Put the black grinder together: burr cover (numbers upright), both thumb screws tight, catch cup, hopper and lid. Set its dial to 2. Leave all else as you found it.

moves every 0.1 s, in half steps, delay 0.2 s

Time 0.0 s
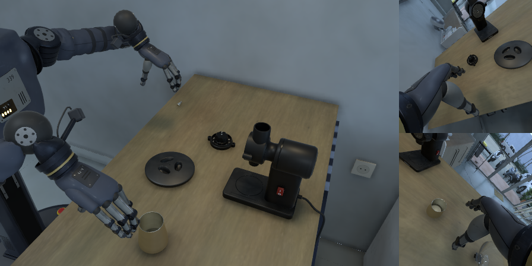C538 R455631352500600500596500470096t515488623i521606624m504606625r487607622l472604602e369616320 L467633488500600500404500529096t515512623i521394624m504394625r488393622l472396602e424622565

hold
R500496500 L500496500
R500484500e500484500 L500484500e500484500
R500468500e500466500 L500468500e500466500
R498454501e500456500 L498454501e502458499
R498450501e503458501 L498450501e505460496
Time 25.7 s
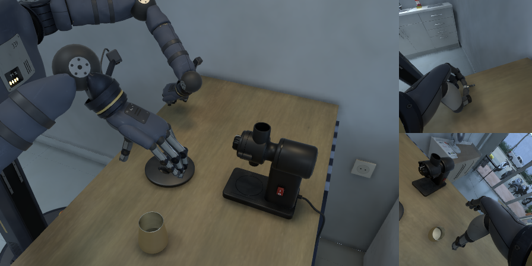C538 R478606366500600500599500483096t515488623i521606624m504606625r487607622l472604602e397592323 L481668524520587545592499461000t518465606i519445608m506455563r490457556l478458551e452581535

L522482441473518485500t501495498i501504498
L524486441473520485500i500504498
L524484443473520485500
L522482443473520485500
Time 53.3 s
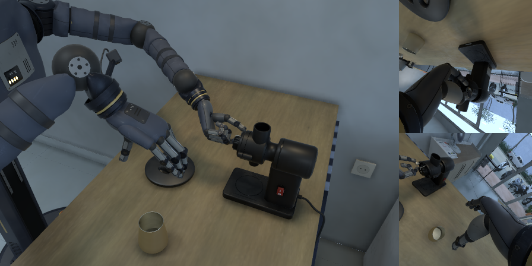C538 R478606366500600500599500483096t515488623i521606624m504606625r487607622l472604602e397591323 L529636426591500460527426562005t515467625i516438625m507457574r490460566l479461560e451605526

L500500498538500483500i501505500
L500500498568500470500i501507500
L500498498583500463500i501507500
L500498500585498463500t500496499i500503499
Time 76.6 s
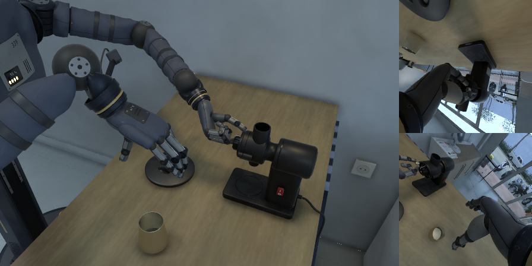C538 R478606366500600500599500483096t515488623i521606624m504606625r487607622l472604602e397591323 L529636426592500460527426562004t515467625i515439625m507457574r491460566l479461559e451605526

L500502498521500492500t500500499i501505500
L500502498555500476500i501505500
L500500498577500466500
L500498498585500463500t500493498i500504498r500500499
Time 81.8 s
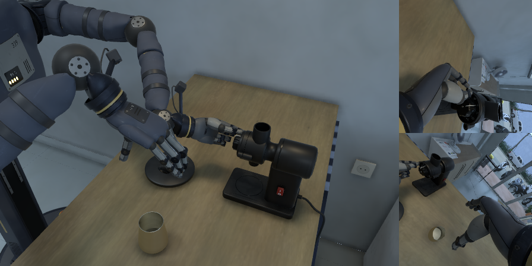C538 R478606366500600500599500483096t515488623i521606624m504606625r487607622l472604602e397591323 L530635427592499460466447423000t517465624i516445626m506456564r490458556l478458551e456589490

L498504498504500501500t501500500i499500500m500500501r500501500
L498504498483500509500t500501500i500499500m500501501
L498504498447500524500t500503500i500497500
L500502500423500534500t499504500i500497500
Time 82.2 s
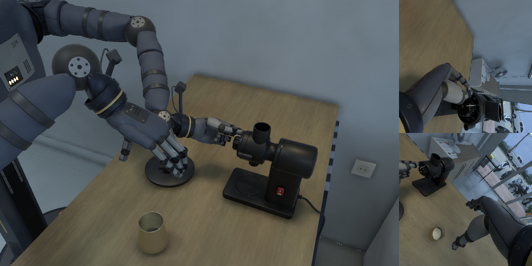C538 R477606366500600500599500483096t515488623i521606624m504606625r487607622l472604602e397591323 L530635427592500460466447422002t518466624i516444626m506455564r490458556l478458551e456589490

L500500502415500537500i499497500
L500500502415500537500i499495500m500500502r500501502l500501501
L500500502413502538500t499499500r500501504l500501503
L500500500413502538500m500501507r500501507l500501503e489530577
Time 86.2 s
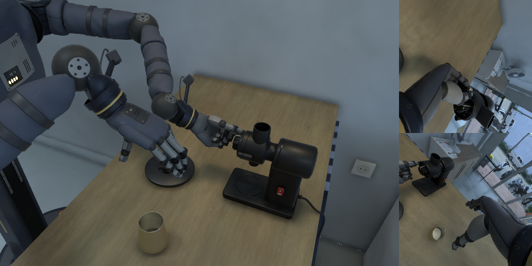C538 R477606366500600500599500483096t515488623i521606624m504606625r487607622l472604602e397591323 L529636426592500460482411457006t517469624i516441626m507456564r491459557l478460552e457590500

L500500500413500538500m500500507r499501504l501501504
L500502500413500538500t498499500l500501503
L500500500413502538500m500500503r500501505
L500500502419502535500m499500502r500500504l500500502
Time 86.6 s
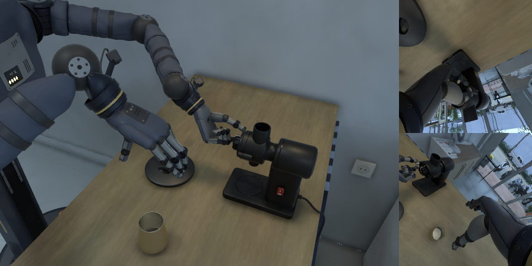C538 R477606366500600500599500483096t515488623i521606624m504606625r487607622l472604602e397591323 L529636426592501461509402520008t516470624i516437626m507457568r490459560l479460555e455596516

L501500504449500521500m499500502r500500504
hold
Lm500500502l501500502
Lm500500502r500500501
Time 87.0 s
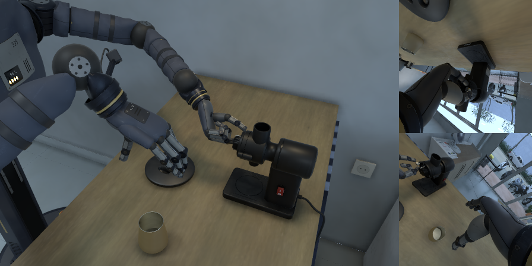C538 R478606366500600500599500483096t515488623i521606624m504606625r487607622l472604602e397591323 L529636426592501460527426561008t515470624i516437626m506457571r490460565l478461557e452605525

Lm500500502
Ll500500501
L500500500498500500500t500495500i501507500m500500501
L498498498
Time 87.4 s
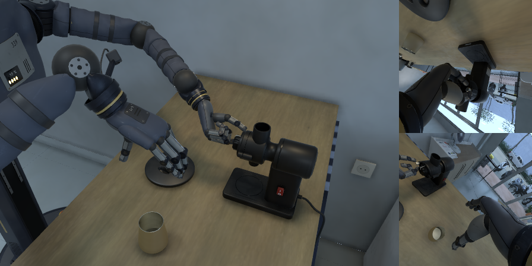C538 R478606366500600500599500483096t515488623i521606624m504606625r487607622l472604602e397591323 L529636426592500460527426561008t515470624i516437626m506457574r490460566l479461559e451605526

Lt500495500i501508499
Lt500500499i501507499
L500500498521502490500t500495498i500505498
L500500498555502476500t500491497i501508497m500500497r500500497l500500498
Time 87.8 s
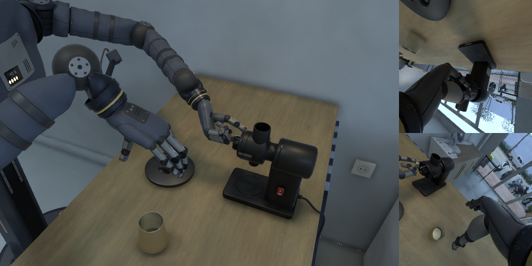C538 R478606366500600500599500483096t515488623i521606624m504606625r487607622l472604602e397591323 L529636426592500460527426562001t515467625i517444626m506457574r490460566l479461559e451605526

L500498498577500466500t501487496i501509496l501500497
L498498498585500463500t500487496i501510496m500500497r500500497
L498500498585500463500i502510496m500500497r500500497l501499497
L498500498585500463500m500500497r500500497
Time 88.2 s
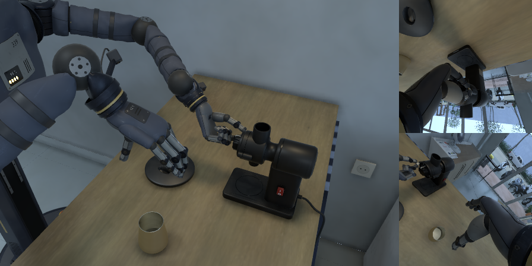C538 R478606366500600500599500483096t515488623i521606624m504606625r487607622l472604602e397591323 L530636426591500460511404525000t516466624i516446625m506457572r490460563l479461557e454600521

L497500496587498462500m500500497r500500497l500500498
L497502496587498462500m500500497r500499497l500500498
L497502496587500462500
L498502498585500463500m500500497r500499497l500499498
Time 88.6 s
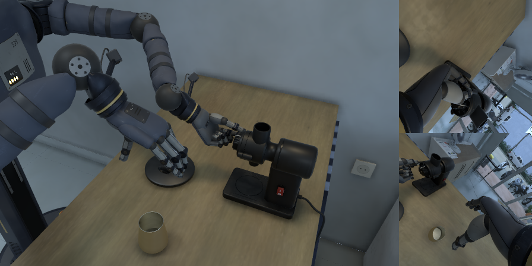C538 R478606366500600500599500483096t515488623i521606624m504606625r487607622l472604602e397591323 L530636427592500460484409463000t517466624i517446625m506456568r490460560l479460554e457592506

L497502496566500472500
L497502496534498486500t498488497m500500497r500499498
Lm500499498l500499499
hold
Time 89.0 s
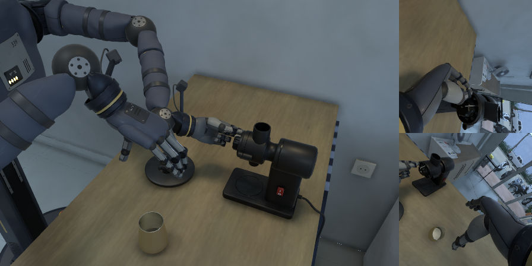C538 R477606366500600500599500483096t515488623i521606624m504606625r487607622l472604602e397591323 L530635427591500460466446423000t517465624i517445625m506456565r490459557l478459552e456589492

Lm500499499r499499499
Lt499494498i500506498r500499500
L498504498502502502500t501500500i500501500m500501500r500501500
L498504498483502509500t500502500i500499500m500501501r500501500e504494509
L500506498447500524500t500503500i500498500
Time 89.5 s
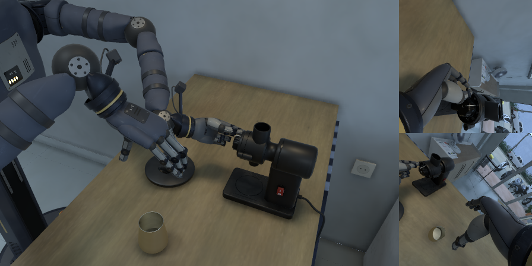C538 R477606366500600500599500483096t515488623i521606624m504606625r487607622l472604602e397591323 L530635427592500460466448422001t516465624i517445625m506455563r490458556l478458551e456590490

L500504500423500534500t499504500i500497500
L500500502415500537500i500497500
L500500502414500540500i500496500m500500501r500500501l500501501
L500500502413502538500t499500500i499497500m500502503r500500502l500502504
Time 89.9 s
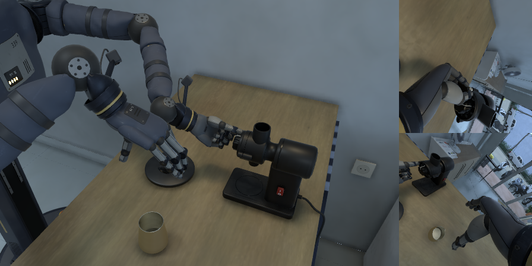C538 R477606366500600500599500483096t515488623i521606624m504606625r487607622l472604602e397591323 L529636426592500460478416450006t516469625i517442626m506456564r490459556l478458551e457590498

L500500500413502538500t499499500m500501507r500501505l500501503
L500500500413500538500i499498500m500500506l501501505
L500500502415500537500m500500504
L498502502415502537500m500500502r500500505l501501504
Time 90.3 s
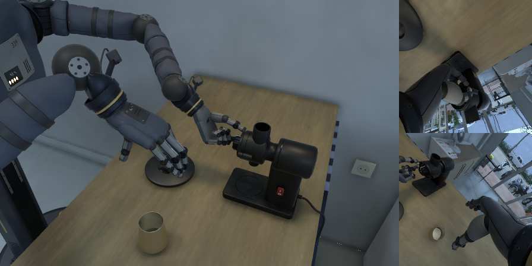C538 R478606366500600500599500483096t515488623i521606624m504606625r487607622l472604602e397591323 L529636426592500460506401512007t516470625i516438626m506458569r490459560l478460554e456596514

L500500502432502528500m500500502l500500502
L500500502466500514500m500500502r500500502l500500502
Lr500500501
Lm500499502r500500501
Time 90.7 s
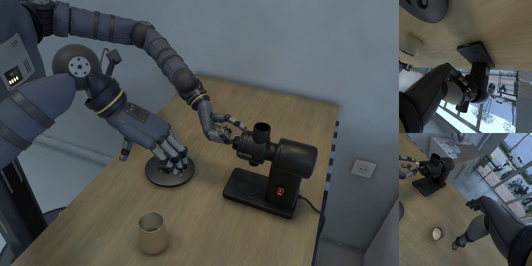C538 R478606366500600500599500483096t515488623i521606624m504606625r487607622l472604602e397591323 L529636426592500460527425560007t515469625i516437626m506457572r490460565l478461559e452605525

hold
hold
L500500500498500500500t499495500i500505500
L500498498496500501500t499494500i500506500
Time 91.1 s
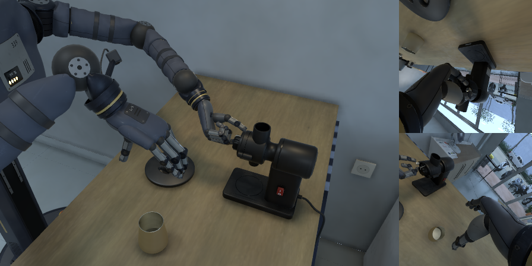C538 R478606366500600500599500483096t515488623i521606624m504606625r487607622l472604602e397591323 L529636426592501460527426561008t515469625i516437626m506457574r490460566l478461559e451605526

L500498498500500500500t500494500i501506500
L498500498508502497500t500500499i501507500
L498500498538502483500i501506500
L500502498568500470500t500494499i500503499
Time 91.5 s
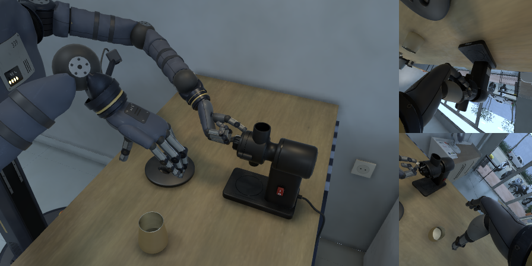C538 R478606366500600500599500483096t515488623i521606624m504606625r487607622l472604602e397591323 L529636426592500460527426561002t515466625i516442626m506456574r490460566l478461559e451605526

L500498498583500463500t501489498i501506497m500500499r500500499l501500499
L500498498587500462500t500484496i501509496m500500497r500500497l501500497
L500498498587500462500t500483495i502509496
L499498496585500463500t499484495i501509496m500500497r500500497l501500497
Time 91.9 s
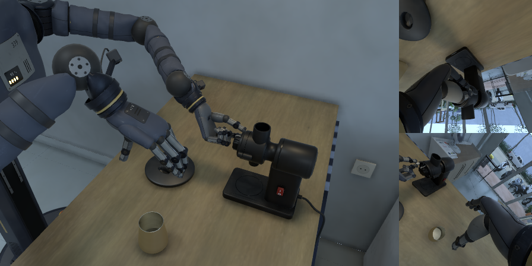C538 R478606366500600500599500483096t515488623i521606624m504606625r487607622l472604602e397591323 L529636427591500459508402517001t516467625i516446626m506456574r490460565l479461559e454599519

L499500496585498463500i501508496m500500497r500500497l501500498
L499500496587498462500i501508496m500500497l500500498
L499500496587500462500m500500497r500500497l500500498
L497502496581500465500e492492422
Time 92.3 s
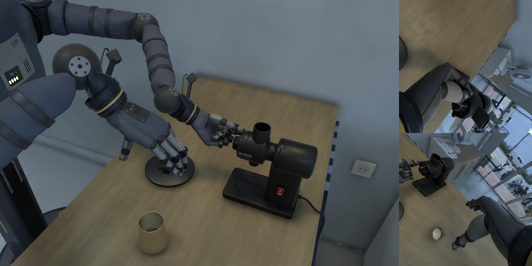C538 R477606366500600500599500483096t515488623i521606624m504606625r487607622l472604602e397591323 L530636427592500460480412456000t517466625i516446626m506456570r490460561l479461555e457591504

L497504496551500479500i502512495m500500497r500499497l500499498
hold
Lt497488496i502512495m500500497l500499498
Lm500500497r499499498
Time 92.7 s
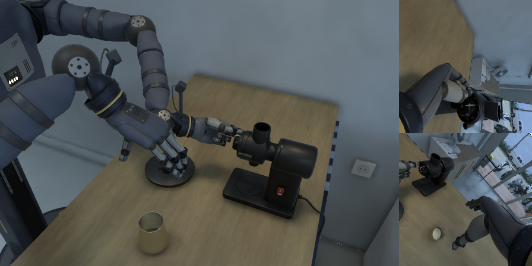C538 R477606366500600500599500483096t515488623i521606624m504606625r487607622l472604602e397591323 L530635426591500459465447423000t517464625i516444626m506456566r490459558l479460553e456589491

Lt498491497i501509497m500500498r500499499
L498506498502500500500t500497499i501503499m500500501l500500501
L498506498498500502500t500501500i500499500r500501501
L500506500468500516500t500502500i500498500m500500502
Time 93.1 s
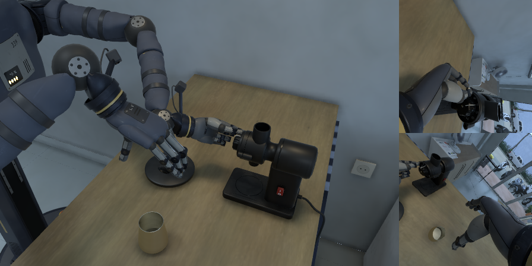C538 R477606366500600500599500483096t515488623i521606624m504606625r487607622l472604602e397591323 L530635426591500460466447422000t516464625i516443626m507456563r490458557l478459552e456589490

L500504500432500530500t499503500i499497500
L500502502417500537500t500504500i499496500
L501500504414500540500t499504500i499496500m500500502r500500502l501501502
L500500502414500540500t499502500r500499504l501501504
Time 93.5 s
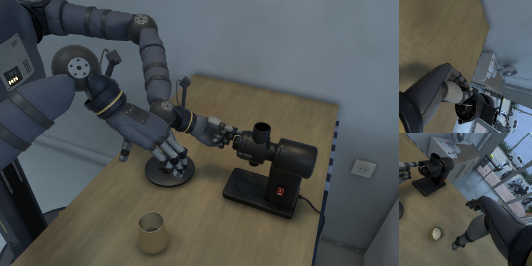C538 R477606366500600500599500483096t515488623i521606624m504606625r487607622l472604602e397591323 L529636426592500460475421444004t516468625i516441626m507456566r490459558l478459553e457589496

L500500500413500538500t499500500m500500502r500500504l500501503
L500500500413500538500m500500502
L500500500413502538500m500500502r500500502l500500502e484536568
L500500500411502538500m500500502r500500502
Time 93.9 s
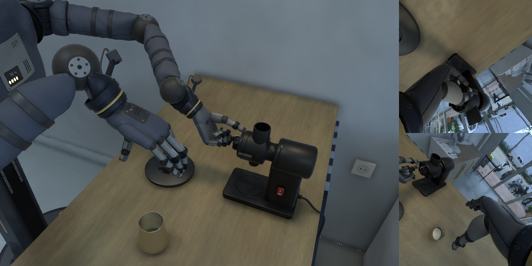C538 R477606366500600500599500483096t515488623i521606624m504606625r487607622l472604602e397591323 L529636426592500461502400503008t516470625i515438626m507456568r490459562l478461556e456595512

L500498502417500535500m500500502r500500502
L501498504449500521500m500500502r500500502l500500502
Lm499500502r500500502
L500500498496502501500m499500502
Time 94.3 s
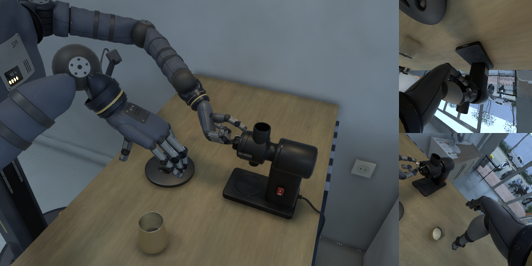C538 R478606366500600500599500483096t515488623i521606624m504606625r487607622l472604602e397591323 L529636426592501461526423559008t515470625i515437626m507456570r490459564l478461558e452603524

Lm500500502l501500501
Lm500500502
Lt500494500i501506500m500500502
L500498500498500500500t500493500
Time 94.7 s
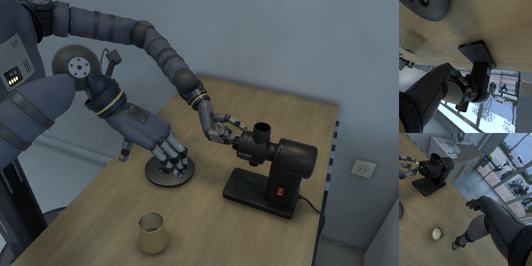C538 R478606366500600500599500483096t515488623i521606624m504606625r487607622l472604602e397591323 L529636426592500460527426561008t515470625i515437626m506456573r490459566l479461560e452604526

L498498498t500493500i501507500
Lt500499499i501507499
L499500496508500497500t499500499i500507499
L500500498538500483500t500491497i501505498m500500499l500500499
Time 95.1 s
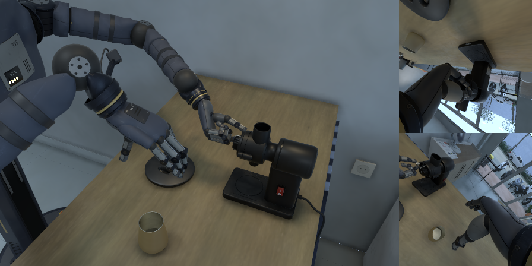C538 R478606366500600500599500483096t515488623i521606624m504606625r487607622l472604602e397591323 L529636426592500460527426562001t516466626i516443626m506456574r490459566l479461560e452605526

L500500500568500470500t500485496i501507497m500500497r500500498l500500498
L498498498583500463500t501482495i502510496r500500497l500500497
L498500498587500462500t500484495i502511496m500500497
L497502496587500462500m500500497r500500497l501499497
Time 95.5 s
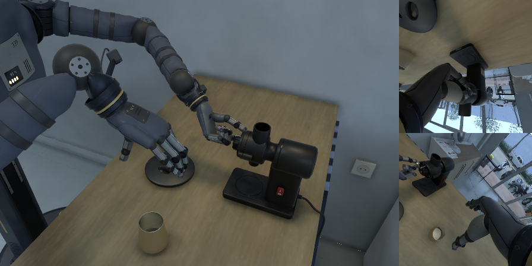C538 R478606366500600500599500483096t515488623i521606624m504606625r487607622l472604602e397591323 L530636426592500460514407533000t516465625i516445626m506456572r490459565l479461558e453601522

L497502496587498462500m500500497r500500497
L498502498587498462500m500500497l501499498
L498502498587500464500m500500497r500500497l500500498
L498504498585500465500
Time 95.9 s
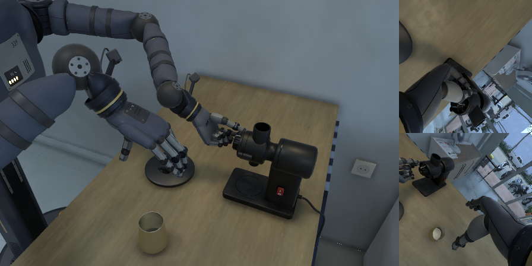C538 R477606366500600500599500483096t515488623i521606624m504606625r487607622l472604602e397591323 L530636427592499460486406470000t517465625i517445626m506456569r490459561l479460555e457592508

L498504498579498466500m500500497r500499497l500500498
L497504496551498479500
L497504496519500493500t498486496m500500497l500499498
L498506498504500499500i502513495m500499498r499499499
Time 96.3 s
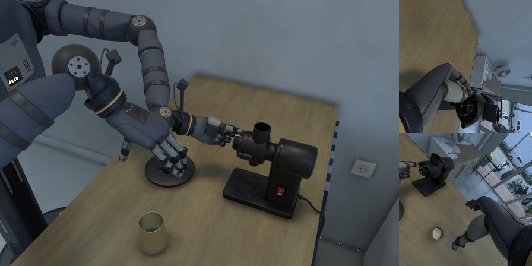C538 R477606366500600500599500483096t515488623i521606624m504606625r487607622l472604602e397591323 L530635427592500460467444424000t518465625i517445626m506456565r490459558l479460553e456589492

hold
Lt498490497i501510497
Lt499496499i500503499r501500500
Lt500501500i500499500m500501501
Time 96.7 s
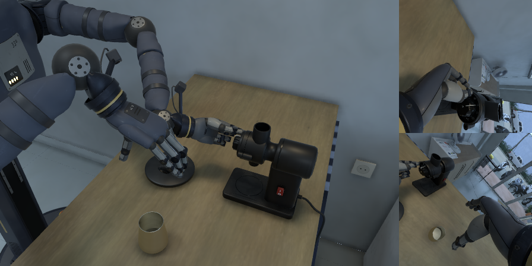C538 R477606366500600500599500483096t515488623i521606624m504606625r487607622l472604602e397591323 L530635427592499460466447422000t518464625i517445626m506455563r490458557l478459551e456589490

Lt500502500i500498500
Lt500503500i500497500
Lt499504500i500496500
L500500500t497506499i499493499m500501504r499500503l500501504
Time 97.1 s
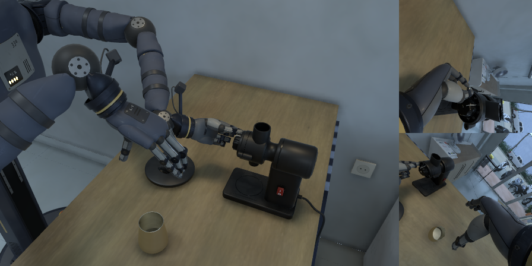C538 R477606366500600500599500483096t515488623i521606624m504606625r487607622l472604602e397591323 L529636426592500460466447422003t519467625i516442626m506456564r491458557l479459551e456589490

Lt497506499m500500504r499501504l500501503
Lt497503499l500502506
Lt497502500i499499500m500500502r500501506
Lt497501500m500500502l501501504
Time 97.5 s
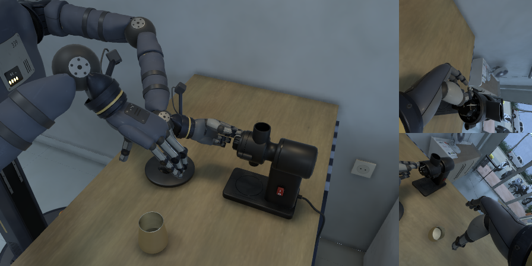C538 R478606366500600500599500483096t515488623i521606624m504606625r487607622l472604602e397591323 L529636426592500460466447422010t517471624i516436625m506456568r490459560l478460554e456590490

Lt497501500m500500502
Lt496501500m500500502r500500502e499492496
Lm500500502e499478484
Lm500500502e497466474
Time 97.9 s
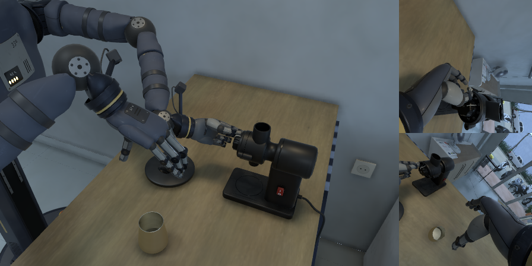C538 R478606366500600500599500483096t515488623i521606624m504606625r487607622l472604602e397591323 L529636426592500460466447422010t517471624i515435625m506456570r490460565l479461559e456589490

Lt496501500m500500502e495456470
Lm500500502e490454465
L500502498t496501501m500500502e489460461
L500502498499502504500m500500502e489460473
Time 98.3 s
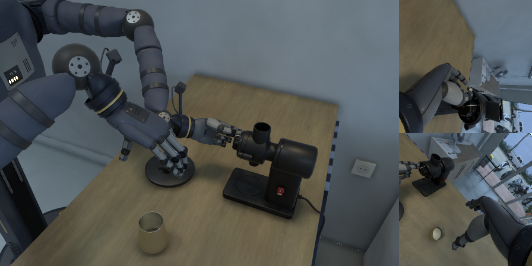C538 R478606366500600500599500483096t515488623i521606624m504606625r487607622l472604602e397591323 L529636427592500460466447422010t516470624i515435625m507457572r490460566l479461559e455583486

L502500500490510512500e500466512
L502500502483518519500t496502500
L505500503480522522500t496503500
L505498503480522522500
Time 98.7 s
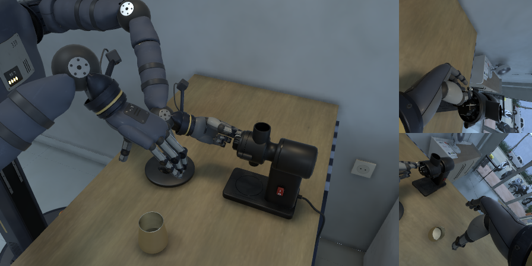C538 R477606366500600500599500483096t515488623i521606624m504606625r487607622l472604602e397591323 L530636426589503455465441427009t514470625i515435625m507457574r490460566l479461559e454574482

L503498504480522522500t498502500
L502496502480522524500t500501500
L505498503480522524500t502500500
L505500505480522522500t503499500
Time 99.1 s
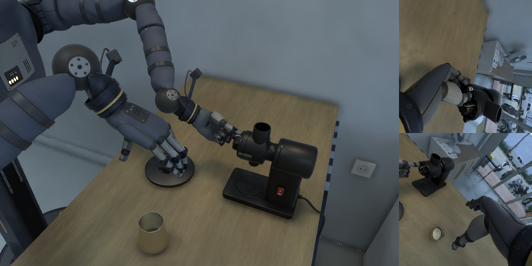C538 R477606366500600500599500483096t515488623i521606624m504606625r487607622l472604602e397591323 L530636426580509440466425443011t512472625i515435625m507457574r490460566l479461559e456570495

L505500505480522522500
L505500503480522522500
L505500503480522522500
L505500505482520522500t502499500
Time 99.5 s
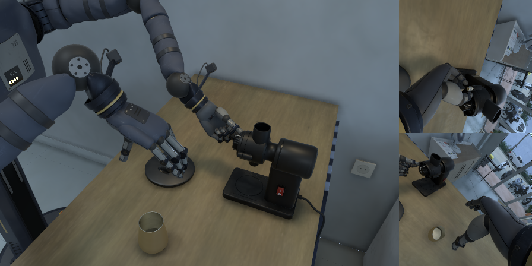C538 R478606366500600500599500483096t515488623i521606624m504606625r487607622l472604602e397591323 L530636426567511427472412461010t514471625i515435625m507457574r490460566l479461559e456568506

L505498505484516515500
L505498503490510510500t503499500
L505502503494508509500
L504498499493508507500t501500500
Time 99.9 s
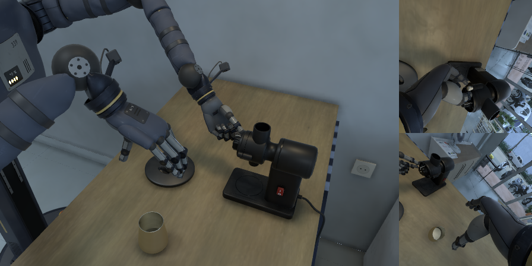C538 R477606366500600500599500483096t515488623i521606624m504606625r487607622l472604602e397591323 L530636426555509417480405477009t514470624i515435625m507457574r490460566l479461559e456565510

L504498499491508508500t499500500e497490484
L502500500488512512500e502508502
L503506504483518521500t499501500e505526517
L505506505480520524500
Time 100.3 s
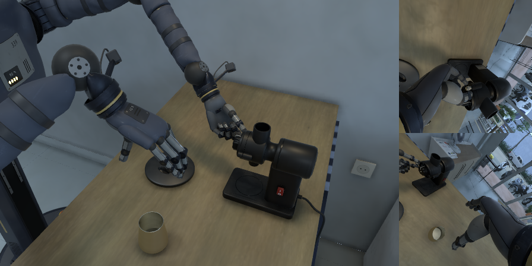C538 R477606366500600500599500483096t515488623i521606624m504606625r487607622l472604602e397591323 L531635426550506414484403484009t516470624i515435625m507457574r490460566l479461559e455561505

L505504503478520522500t500501500e509552527
L504504499473514519500e510570533
L504504499471506517500e506578535
L502504500468502516500
